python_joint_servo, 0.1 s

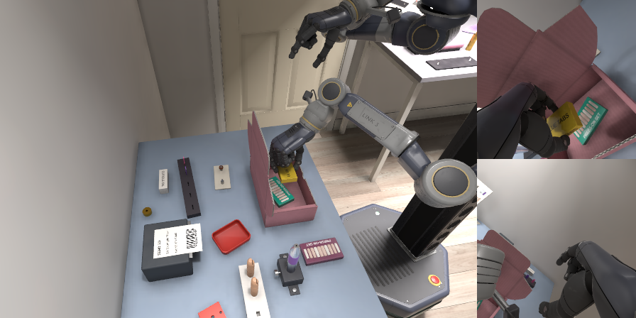R joints 67 80 -49 130 55 -88 46, 460 -242 363, 47 0 -88, 88 0 47, 47, tips 15 5 124, 15 89 126, 6 44 74, -10 40 66, -21 39 60. L joints -16 66 -62 62 18 -89 50, 554 -118 115, 5 24 -97, -98 20 0, 26, tips 14 -17 124, 15 -72 125, 6 -45 63, -10 -43 56, -22 -42 51. Torso joints 562. Base. Camera 865 356 723, -24 -65 -72, -93 36 -2
right.servo_j([1.173, 1.390, -0.850, 2.276, 0.954, -1.537, 0.811])
right.gripper.move(0.047)
right.move_thumb(0.015, 0.005, 0.124)
right.move_index(0.015, 0.089, 0.126)
right.move_middle(0.006, 0.044, 0.074)
right.move_ring(-0.010, 0.040, 0.066)
right.move_little(-0.021, 0.039, 0.060)
left.servo_j([-0.286, 1.158, -1.087, 1.084, 0.312, -1.559, 0.866])
left.gripper.move(0.026)
left.move_thumb(0.014, -0.017, 0.124)
left.move_index(0.015, -0.072, 0.125)
left.move_middle(0.006, -0.045, 0.063)
left.move_ring(-0.010, -0.043, 0.056)
left.move_little(-0.022, -0.042, 0.051)
torso.move(0.562)
base.move(0.000, 0.000, 0.000)

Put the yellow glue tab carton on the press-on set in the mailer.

right.servo_j([1.165, 1.324, -0.896, 2.189, 0.916, -1.505, 0.813])
right.gripper.move(0.031)
right.move_thumb(0.015, 0.017, 0.124)
right.move_index(0.015, 0.078, 0.126)
right.move_middle(0.006, 0.044, 0.073)
right.move_little(-0.021, 0.039, 0.059)
left.servo_j([-0.293, 1.126, -1.096, 1.040, 0.291, -1.502, 0.874])
left.gripper.move(0.011)
left.move_thumb(0.015, -0.029, 0.122)
left.move_index(0.016, -0.061, 0.123)
left.move_middle(0.006, -0.044, 0.063)
left.move_ring(-0.010, -0.042, 0.057)
